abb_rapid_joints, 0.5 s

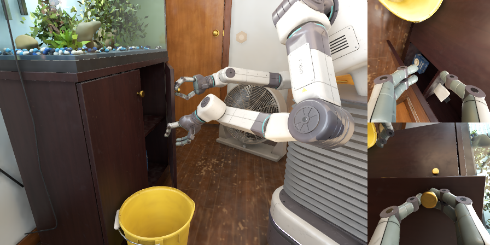R joints 67 -15 -68 71 53 -20 -23, 626 412 648, 21 96 -17, 4 17 99, 8, tips 0 -16 144, 12 9 143, -12 9 141. L joints -13 22 7 123 -17 -48 -92, 505 499 472, 63 38 -68, 21 76 62, 44, tips 0 31 146, 12 -30 147, -12 -30 147. Torso joints 23. Camera -270 887 852, 82 -46 -34, -50 -87 -1
T_ROB_R: MoveAbsJ [66.6,-14.9,-67.5,71.2,52.7,-20.1,-23.3], vmax, fine, tool0;
T_ROB_R: g_MoveTo 8.4;
T_ROB_R: Set_thumb [0.0,-16.4,143.8];
T_ROB_R: Set_index [11.5,8.8,143.2];
T_ROB_R: Set_middle [-11.5,9.4,141.4];
T_ROB_L: MoveAbsJ [-13.2,21.7,6.7,123.4,-17.0,-47.6,-91.9], vmax, fine, tool0;
T_ROB_L: g_MoveTo 44.2;
T_ROB_L: Set_thumb [0.0,31.3,145.7];
T_ROB_L: Set_index [11.5,-30.0,146.7];
T_ROB_L: Set_middle [-11.5,-29.9,146.7];
Set_torso [22.5];

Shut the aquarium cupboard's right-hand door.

T_ROB_R: MoveAbsJ [66.2,-16.9,-67.0,69.1,50.4,-19.7,-22.7], vmax, fine, tool0;
T_ROB_R: g_MoveTo 13.2;
T_ROB_R: Set_thumb [0.0,-19.5,144.3];
T_ROB_R: Set_index [11.5,11.8,143.3];
T_ROB_R: Set_middle [-11.5,12.0,142.1];
T_ROB_L: MoveAbsJ [-12.9,21.7,6.1,123.5,-18.1,-47.5,-92.1], vmax, fine, tool0;
T_ROB_L: g_MoveTo 44.4;
T_ROB_L: Set_index [11.5,-30.4,146.8];
T_ROB_L: Set_middle [-11.5,-30.3,146.7];
